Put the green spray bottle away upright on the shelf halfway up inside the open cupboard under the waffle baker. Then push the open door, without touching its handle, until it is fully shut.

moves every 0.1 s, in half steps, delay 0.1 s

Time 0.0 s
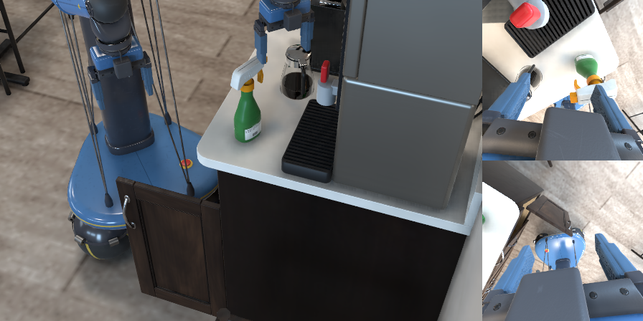C545 R434730528500600500409500459094e392695592 L518720550500600500409500459094e487682620

hold
R500500500500500497500 L497496500498500499500
R500500500500500493500 L494494501495498496500
R499500504504500485500 L486490502488494493500
R497500508507502478480 L476484502480492490500
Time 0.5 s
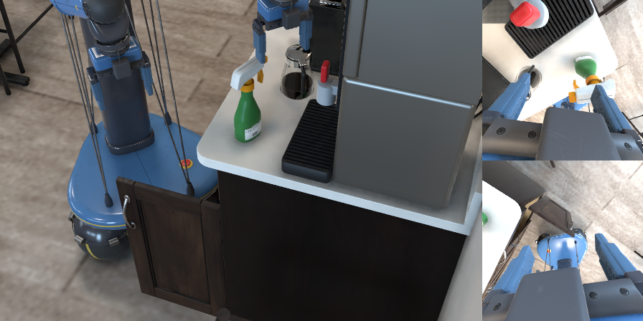C545 R435731528506600501409506459094e390696592 L517719550503600495410501457094e485685622

R493498512512502471500 L469482504475490486500
R491494516514502468460 L462484507475490483500
R488490519515502466460 L459490511473490482500
R488488519515502466460 L458496513472488481500
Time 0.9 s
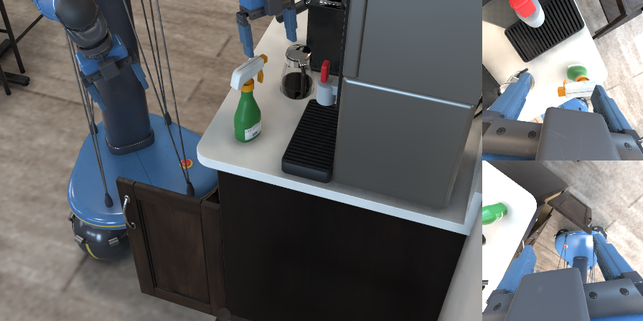C545 R433730531529595511412531463074e383699593 L509715551516596477413502450094e477697631

R487486520515502466460 L459502514472488481500
R487486520515502466460 L459506514473490482500
R486484522517502468460 L461512515473490482500
R485482524517502468469 L462516514472488481500
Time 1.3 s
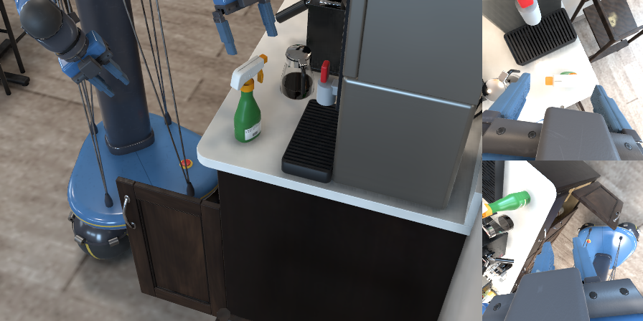C545 R430726536552583521423556469016e375703595 L500717554532586459418503442094e466708645

R483482522516500469500 L461520515472488481500
R483480519515500471500 L462524517473490479500
R487484518513500477500 L464526518473492479500
R490490513508498486500 L464526518471492478500
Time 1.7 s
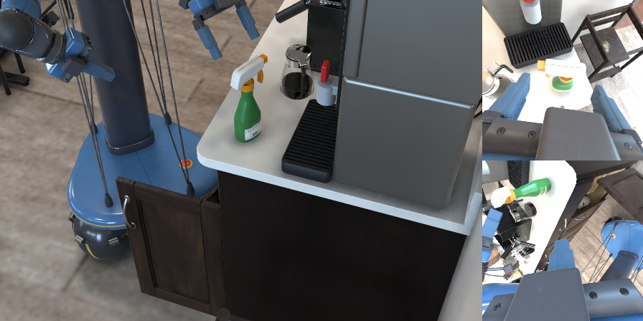C545 R427723540567569529435572476000e370705597 L492721557546572448423503436094e460713657

R494494508505498494500 L467524517473492479500
L471524518476492482500
L476520515481496488500
L483512509486498492500
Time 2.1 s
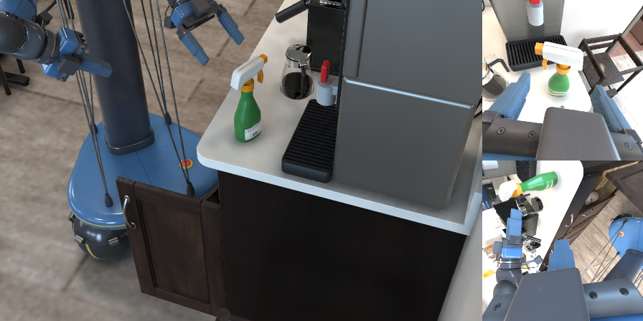C545 R426722541569565531439576478000e368706598 L485727561559552438427501431094e456718674

L491506506
L498502503498500499500
hold
hold
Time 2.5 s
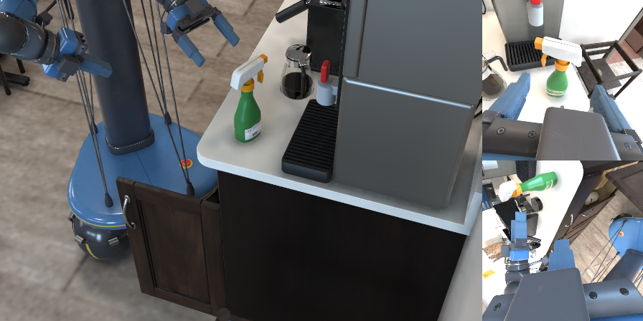C545 R426722541569565531439576478000e368706597 L484727562560549437428500431094e456718676

L500502500
R502508501e500508500 L500508500e500508500
R500522500e500522500 L500520500e500522500
R500534500e500536500 L500534500e500536500
R500544500e499542502 L500546500e500542500
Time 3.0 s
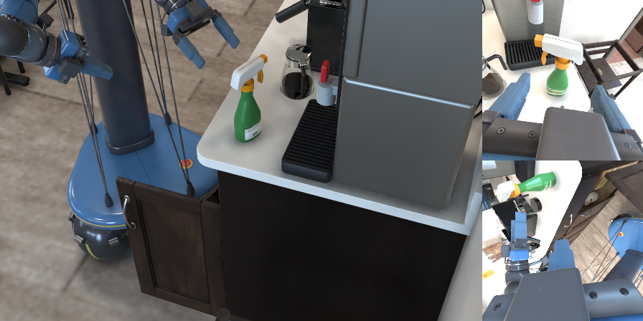C545 R426725541569565531439576478000e368710598 L484731562560549437428500431094e456722676

R500550500e499544502 L500550500e500542503
R500550500e499542502 L500548500e500542503
R500542500e500542500 L500542500e500540500
R499538502e500540500 L500538500e500540500
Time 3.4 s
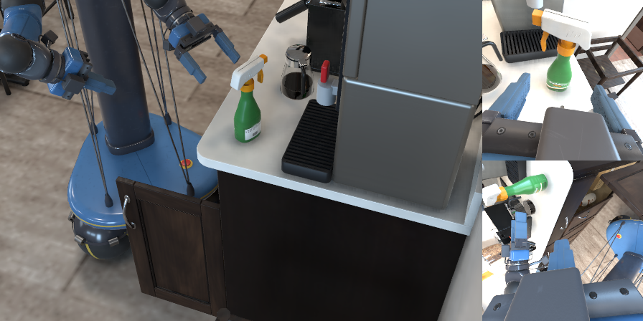C545 R426736541569565532439576478000e368720598 L484742562560549437428500431094e456732676

R499536502e500540500 L500536500e500540500
R500538500e500540500 L500538500e500540500
R500540500e500540500 L500540500e500540500
R500538500e500540500 L500538500e500540500
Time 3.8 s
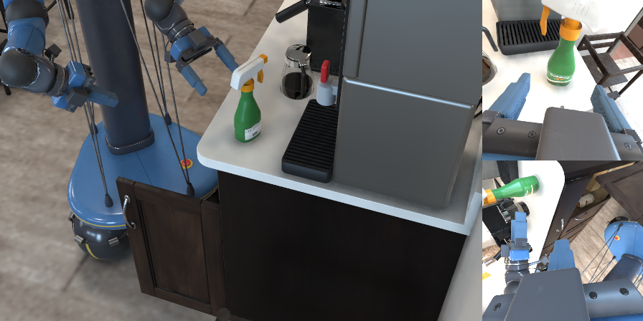C545 R426745541569565531439576478000e368729598 L484751562560549437428500431094e456741676

R500538500e500540500 L500538500e500540500
R500534500e500540500 L500534500e500540500
R500524500e500538497 L499524502e500538497
R500510500 L499510502
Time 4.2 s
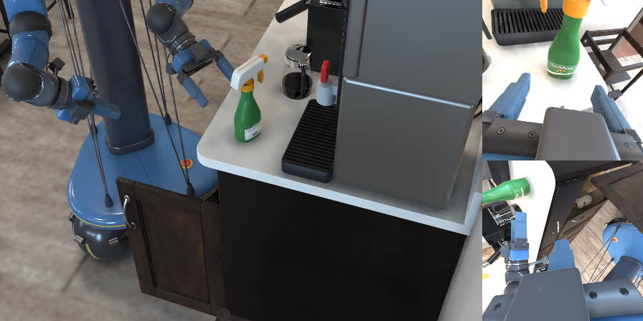C545 R426753541569565531439576478000e368737597 L484759561560549437428500431094e456749676

L500502500
hold
R500502503
hold
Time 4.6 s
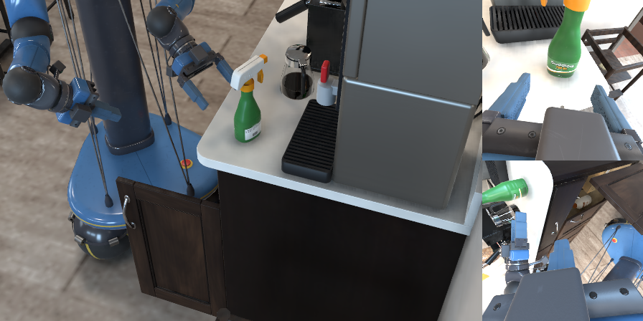C545 R426754541569565531439576478000e368738597 L484759561560549437428500431094e456750676

hold
L508504493
L516508485
L530514470500498500500
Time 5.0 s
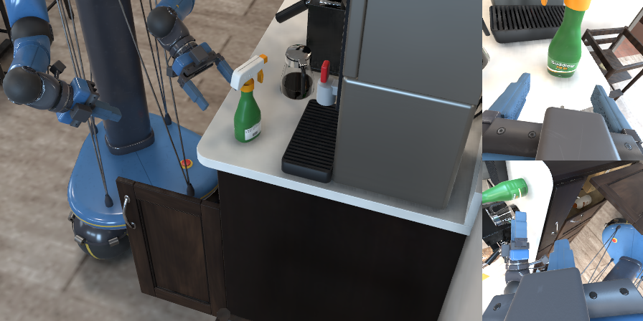C545 R426754541569565531439576478000e368738597 L485760560560549437428500431094e456750675

L540520457
L546522449500498500500
L548522451
L541518459
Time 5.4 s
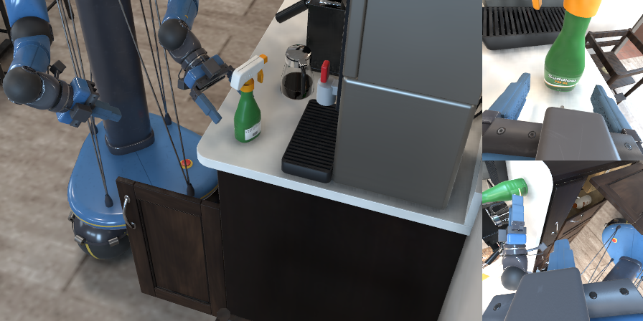C545 R426754541569565531439576478000e368738598 L494764551561549438429500430094e457748665

L533512467500500500491
L523508477
L514504485
L508502493
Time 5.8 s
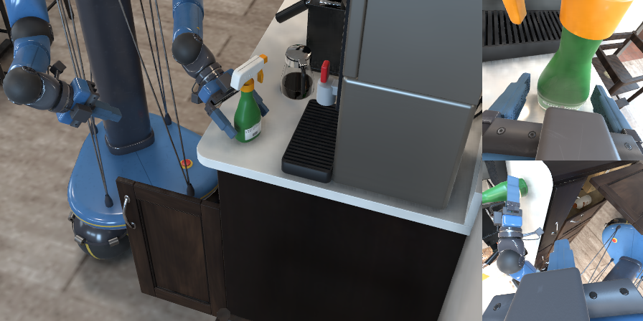C545 R426754541569565531439576478000e368738598 L501767544562549438429500429085e459746660

hold
hold
L499498502500500500460
L499500502500500500460
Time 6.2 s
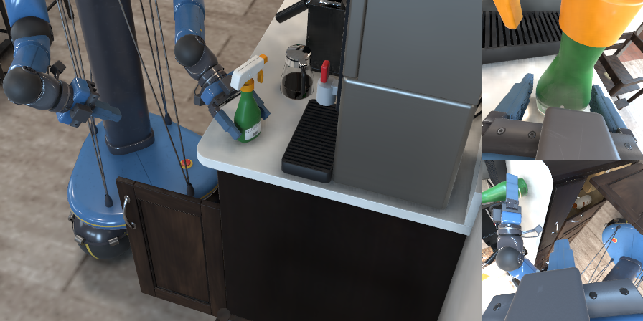C545 R426754541569565531439576478000e368738598 L501767544562549438429500429078e459746659

L500500500500500500460
L500500500500500500490
L500500500500500500490
L500500500500500500490
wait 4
L497488500
L492474504
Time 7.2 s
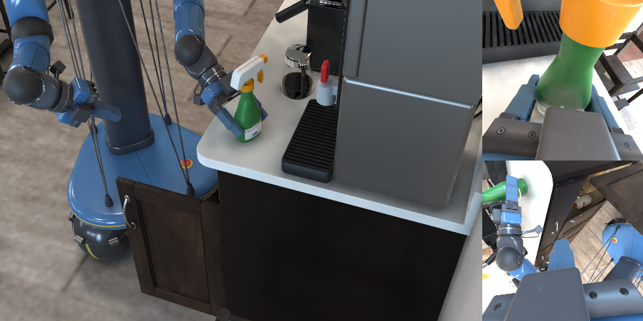C545 R426754541569565531439576478000e368738597 L501767544561549438429500429069e459746659

L483460509498500499500
L469456521498502499500
L448466538498504499500
L431484551500504500500
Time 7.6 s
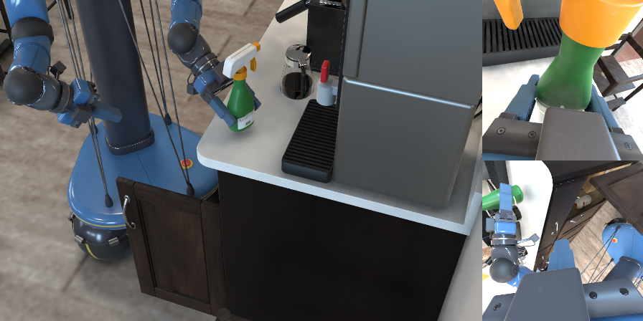C545 R426754541569565532439576478000e368738597 L494759548561549437428500431069e457748664

L422494559500506500500
L417500563500508500500
L416506564500508500500
L422510564500506500500
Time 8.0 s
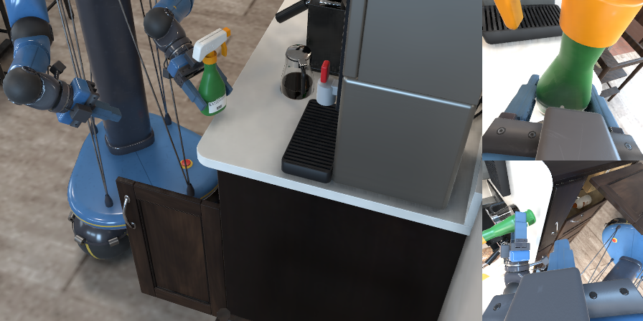C545 R426754541569565532439576478000e368738597 L478759560558549434425500434069e455750674

L432524559500506500500
L446542554500508500500
L467562547500508500500
L480578543500508500500
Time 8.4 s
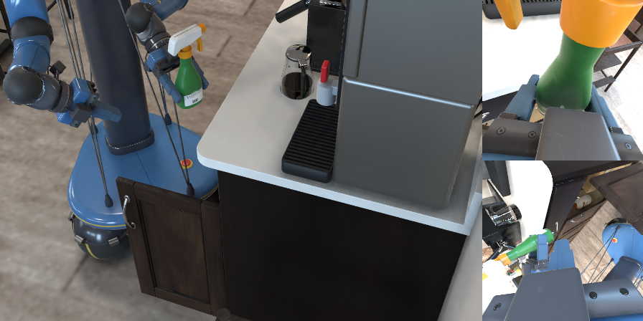C545 R426754541569565531439576478000e368738597 L464768574554549431421500439069e458751689

L489588537500508500500
L495586534500508500500
L499564524500506500500
L499540517500504500500
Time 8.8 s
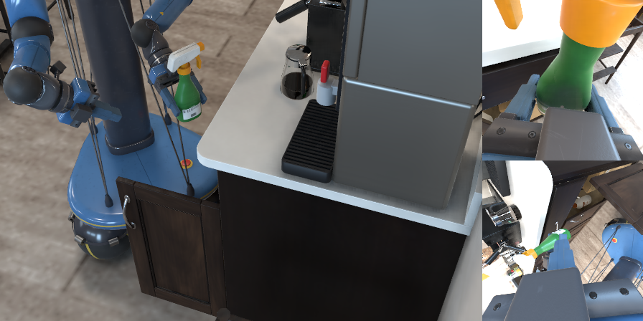C545 R426754541569565531439576478000e368738597 L463786580550548428418500443069e461750697

L498518509
hold
hold
hold
hold
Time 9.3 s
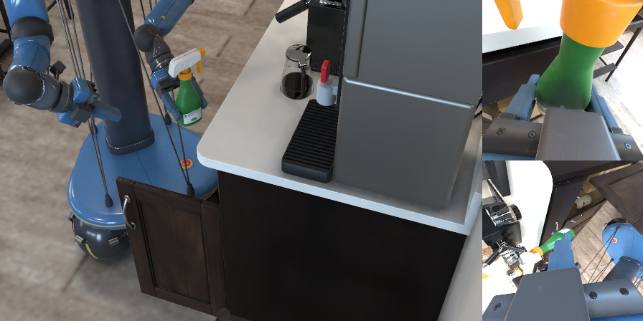C545 R426754541569565531439576478000e368738597 L463789581549549428417500444069e461750698

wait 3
R499502502
R499506502e500506500 L499502502e500506503
R500512500e500514500 L499510502e500514503
R500518500e500520497 L502518501e502522501
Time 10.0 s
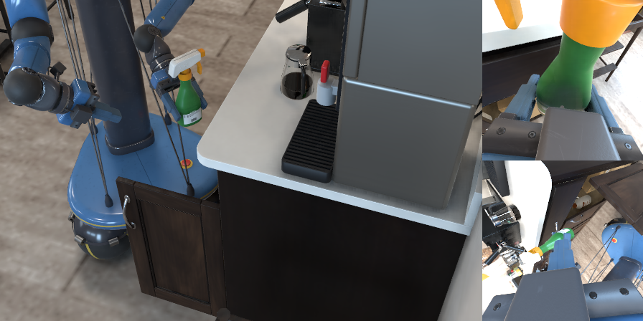C545 R426755541569565531439576478000e368739598 L463790581549549428417500444069e461751698

R500524500e500526500 L500524500e502528501
R500530500e500532500 L499530502e502532501
R500536500e500538500 L499534502e500538500
R499542502e499542502 L500540500e500540500
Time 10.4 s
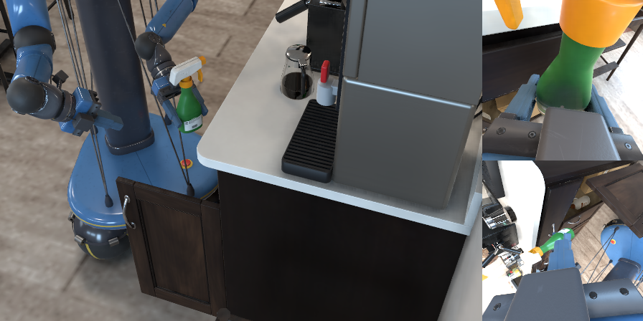C545 R426761541569565531439576478000e368744597 L463796581549549428417500444069e461756698

R499548502e499542502 L500546500e500540500
R500548500e499540502 L499546502e500540500
R500544500e499540502 L499542502e500540500
R499540502e500540500 L499538502e500540500
